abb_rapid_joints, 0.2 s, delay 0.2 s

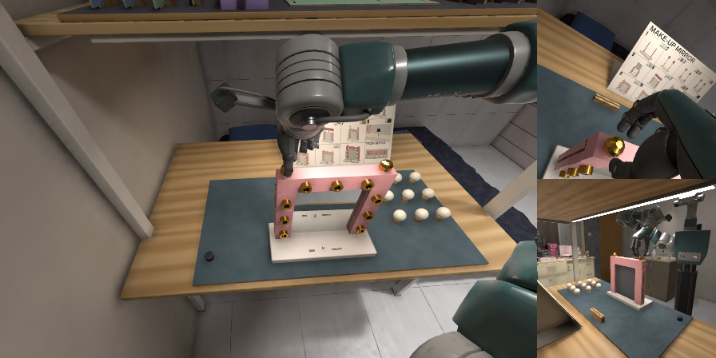R joints 140 52 -118 131 -96 86 -83, 440 -167 303, -1 0 -100, 91 -42 -1, 32, tips 15 23 125, 24 70 126, 6 70 125, -10 40 62, -21 40 55. Torso joints 648. Base. Head -17 45. Camera 130 -28 592, 68 -21 -71, -29 -96 0
MoveAbsJ [140.2,52.4,-118.4,131.0,-95.9,86.4,-82.6], vmax, fine, tool0;
g_MoveTo 31.7;
Set_thumb [14.6,23.4,124.6];
Set_index [23.7,70.4,125.7];
Set_middle [6.1,70.0,125.1];
Set_ring [-9.8,40.3,61.6];
Set_little [-21.3,39.7,55.5];
Set_torso [648.2];
Set_base [0.0,0.0,0.0];
Set_head [-17.2,44.7];

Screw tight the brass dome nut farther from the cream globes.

MoveAbsJ [135.2,68.7,-114.6,129.8,-90.7,65.9,-137.2], vmax, fine, tool0;
g_MoveTo 31.8;
Set_thumb [14.8,23.6,124.7];
Set_index [23.7,69.9,125.8];
Set_middle [6.7,70.3,125.0];
Set_ring [-9.7,40.3,65.0];
Set_little [-21.5,39.6,58.0];
Set_base [0.0,0.1,0.0];
